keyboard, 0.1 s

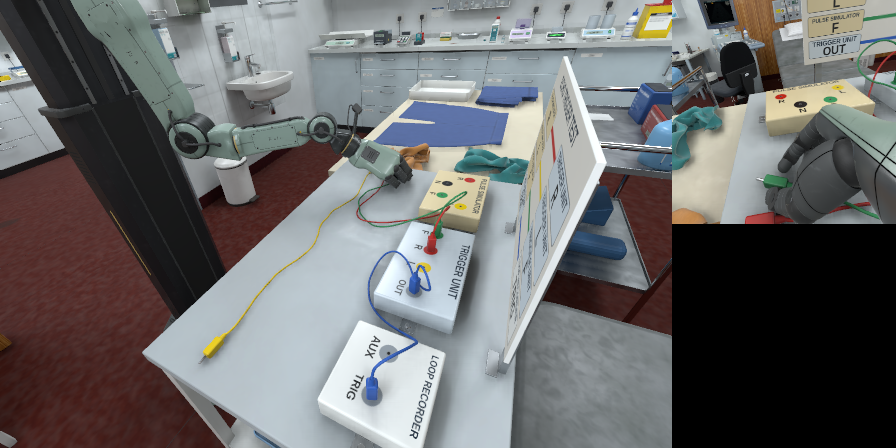R 153 415 785, 52 74 43, 63 0 -77, 11, tips 21 35 148, 21 78 150, 8 53 90, -14 49 80. Base. Camera 433, -5 59 80, 100 8 0

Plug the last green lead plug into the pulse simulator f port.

> x7 thumb 0 2 0 index 1 -2 0
